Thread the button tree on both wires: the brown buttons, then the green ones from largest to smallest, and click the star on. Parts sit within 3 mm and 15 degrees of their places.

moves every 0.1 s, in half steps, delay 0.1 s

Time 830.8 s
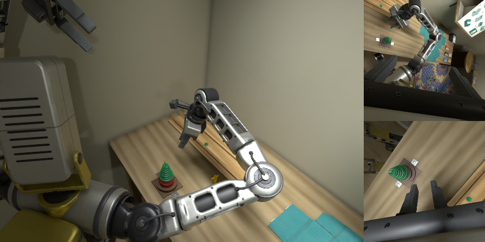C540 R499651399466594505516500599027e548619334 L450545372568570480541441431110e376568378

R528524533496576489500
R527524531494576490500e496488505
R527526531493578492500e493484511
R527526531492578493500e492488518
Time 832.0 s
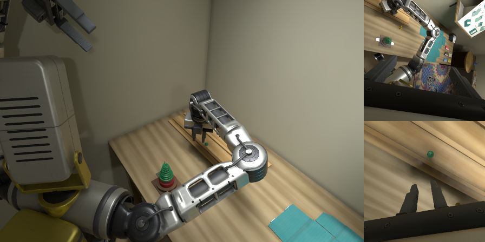C540 R517667420503600509595500469027e542614348 L450545372568570480541441431110e376568378

R533536538491572505500
R532536537493564504500
R527534531496544505500
R518528524499524503500
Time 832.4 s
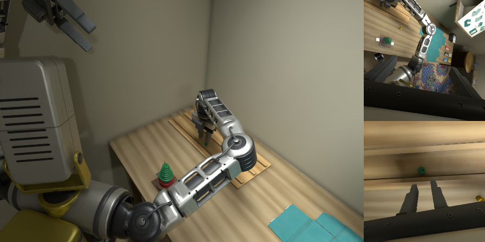C540 R524675428501600501566500425027e537616357 L450545372568570480541441431110e376568378

R511516515500510500500
R504506507
hold
hold
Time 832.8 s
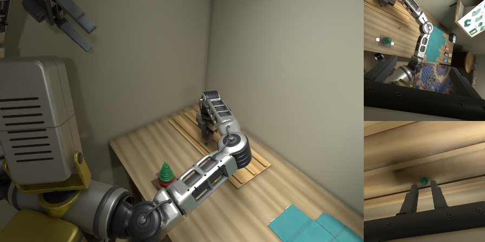C540 R527679431500600500557500418027e536618360 L450545372568570480541441431110e376568378

R502518499
R502534499
R501534497
R500524500
